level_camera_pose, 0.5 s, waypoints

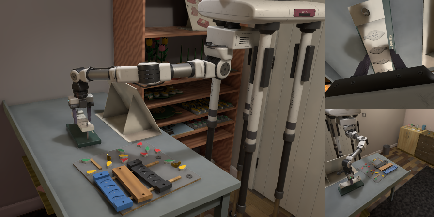R -373 590 1390, 0 100 0, 89 0 47, 56. Base. Camera 677, 1 35 94, 100 -3 0
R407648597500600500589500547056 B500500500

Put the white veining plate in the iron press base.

R407660598500600500589500546047
